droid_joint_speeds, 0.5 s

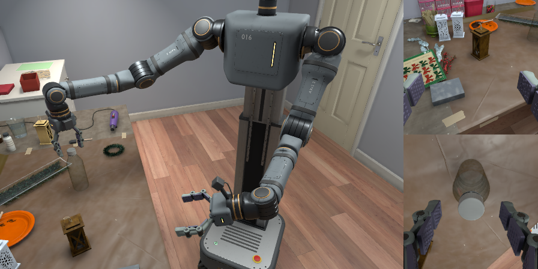R joints 35 47 48 37 -93 75, 491 -605 199, 0 0 -100, -97 24 0, 71. L joints 27 -7 60 69 -67 -86, 631 -48 228, 33 -91 -27, -94 -34 1, 106. Torso joints 812. Camera 1093 231 807, -78 -36 -52, -42 91 0

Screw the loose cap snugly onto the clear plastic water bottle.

[0.07, 0.12, 0.22, 0.07, -0.28, 0.07, 0.00, 0.00, 0.00, 0.00, 0.00, 0.00, 0.00, 0.00, 0.000]
